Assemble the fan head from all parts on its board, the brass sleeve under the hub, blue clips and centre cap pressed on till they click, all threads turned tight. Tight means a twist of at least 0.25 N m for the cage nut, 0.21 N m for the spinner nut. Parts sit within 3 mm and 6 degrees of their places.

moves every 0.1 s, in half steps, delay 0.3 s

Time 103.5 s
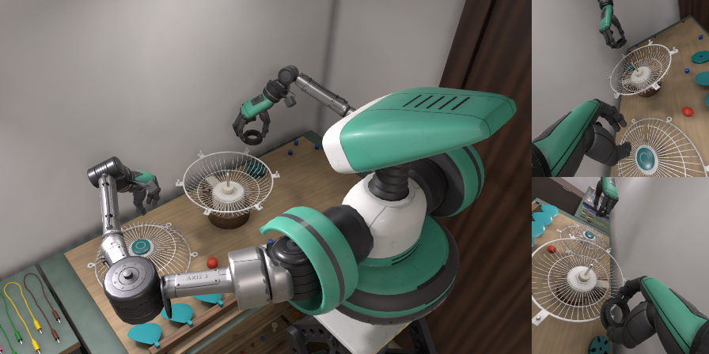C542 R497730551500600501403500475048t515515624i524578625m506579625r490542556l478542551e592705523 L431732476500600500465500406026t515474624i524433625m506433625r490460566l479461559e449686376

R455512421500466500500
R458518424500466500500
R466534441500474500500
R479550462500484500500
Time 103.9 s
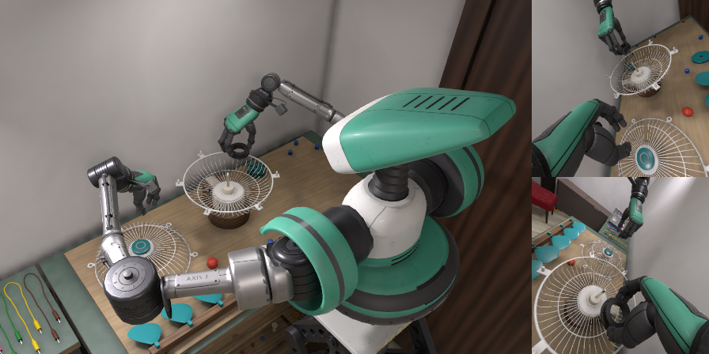C542 R487731534500600500413500451048t515515624i524578625m506579625r490542556l478542551e583705521 L431732476500600500465500406026t515474624i524433625m506433625r490460566l479461559e449686376

R490562482500492500500
R497562494
R501556501
R501542501499500501500
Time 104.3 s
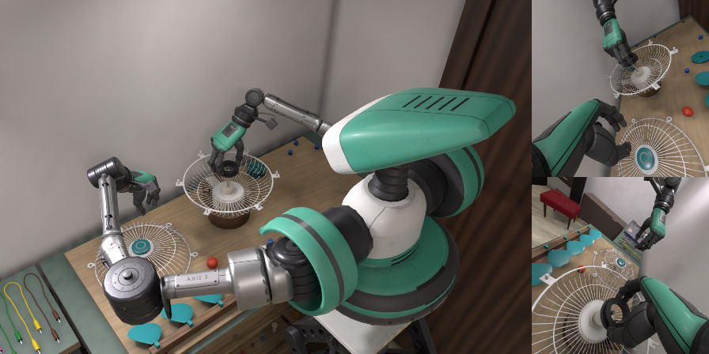C542 R481740523500600500423500437048t515515624i524578625m506579625r490542556l478542551e575707516 L431732476500600500465500406026t515474624i524433625m506433625r490460566l479461559e449686376

R500524500
hold
hold
hold
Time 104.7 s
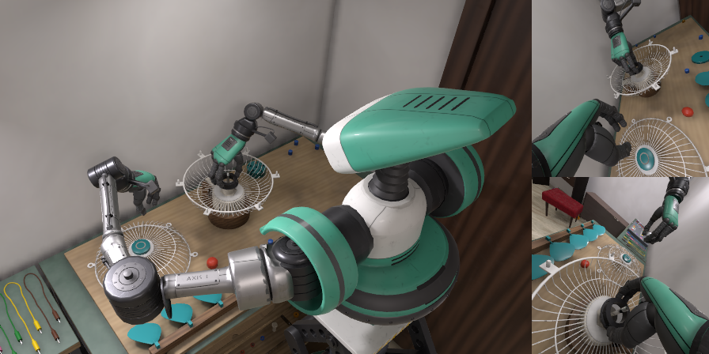C542 R481751523500600500423500436048t515515624i524578625m506579625r490542556l478542551e575712514 L431732476500600500465500406026t515474624i524433625m506433625r490460566l479461559e449686376

R501502499
R504506499
R504510499
R503510500
R500510500
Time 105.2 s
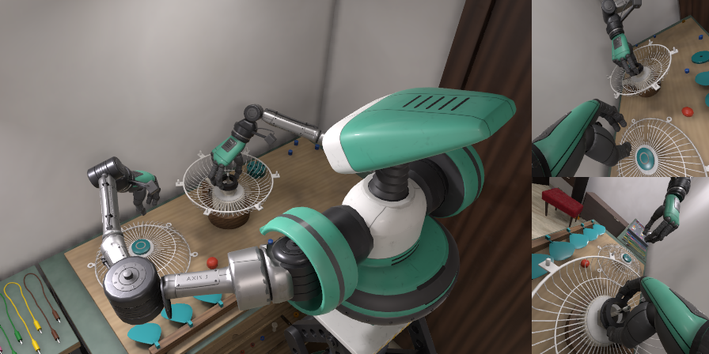C542 R481751523500600500423500436048t515515624i524578625m506579625r490542556l478542551e575712514 L431732476500600500465500406026t515474624i524433625m506433625r490460566l479461559e449686376

R500510500
R500512500
R500512500t503521496m500490498r499501500
R500510500
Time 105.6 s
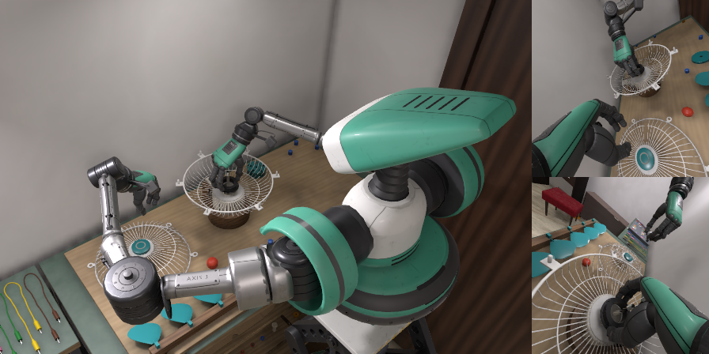C542 R481754523500600500423500436048t515515624i524578625m506579625r490542556l478542551e576713513 L431732476500600500465500406026t515474624i524433625m506433625r490460566l479461559e449686376

R500510500
R501508499
R500498500
R500498500
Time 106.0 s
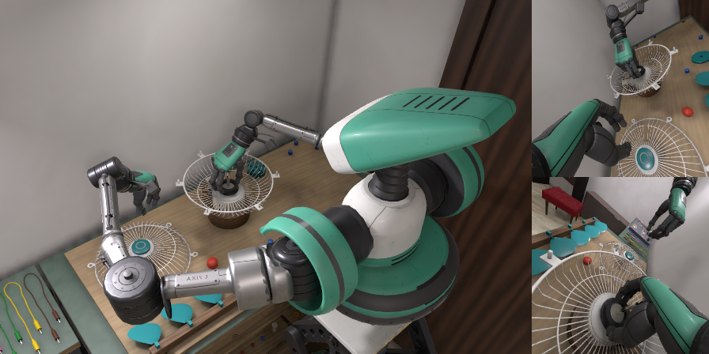C542 R481756523500600500423500436048t516515624i524578625m506579625r490543556l478542551e576714513 L431732476500600500465500406026t515474624i524433625m506433625r490460566l479461559e449686376

hold
hold
hold
hold
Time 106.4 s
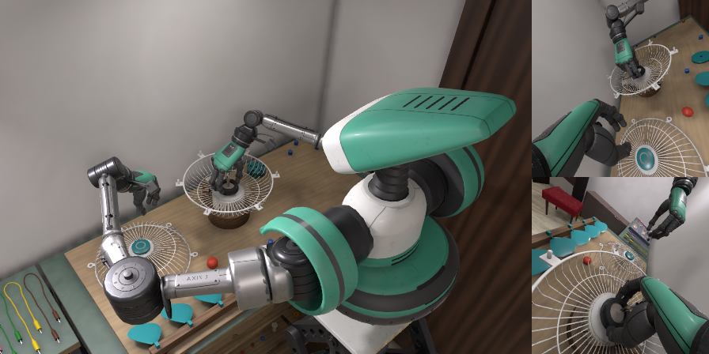C542 R481756523500600500423500436048t516515624i524578625m506579625r490543556l478542551e575714513 L431732476500600500465500406026t515474624i524433625m506433625r490460566l479461559e449686376

R501500499500524500500
R501500499500550500500
R501500499500576500500t501520497i499490499m499491498
R501502499499594499500
R501502499497604500500t501519497
R500502500499606501500
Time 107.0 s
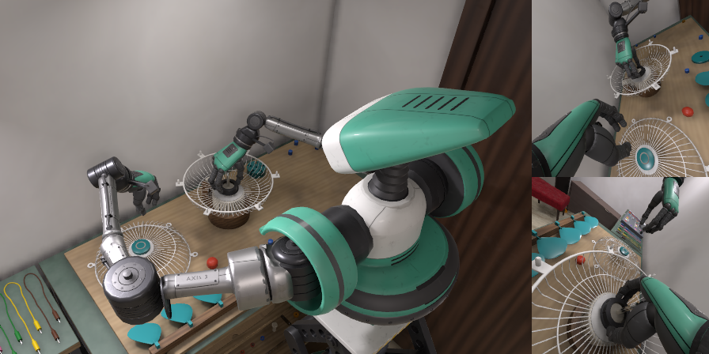C542 R481756523500600500413500451048t516515624i524578625m507579625r490543556l478542551e580716513 L431732476500600500465500406026t515474624i524433625m506433625r490460566l479461559e449686376

R499502501500608500500
R499502501499608499500
R499502501499608499500
R500502503500608497500
